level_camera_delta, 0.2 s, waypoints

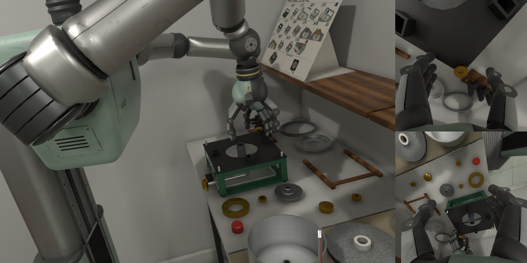R 96 355 802, 0 100 0, -100 0 8, 99, tips 0 -59 145, 23 58 147, 0 58 147, -23 58 147. L 163 522 1193, 0 100 0, -66 0 75, 98, tips 0 60 148, 23 -57 150, 0 -56 150, -23 -57 150. Base. Camera 1448, -7 38 92, 99 17 0

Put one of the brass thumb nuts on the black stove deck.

R500500500500500500501t500500500i500500500m500500500r500500500 L500501500500500500499t500496497i500500497m500500497r500501497 B500499500
